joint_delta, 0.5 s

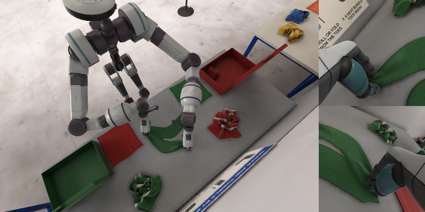R joints 67 40 -74 122 20 -110 108, 585 -136 846, 1 -1 -100, 76 -65 2, 0, tips 19 52 152, 30 60 154, 3 60 154. L joints 77 28 -67 82 48 -54 20, 837 29 841, 2 0 -100, -85 52 -2, 19, tips 21 -29 154, 30 -68 155, 6 -70 154. Torso joints 499. Base. Camera 948 -192 1988, -38 20 -90, 59 80 -7

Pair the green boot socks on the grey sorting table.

R501500500499500500499500t507530487i499482492m503490495 L498500500498496506500481t501485500i500507500m500509500 B500500500
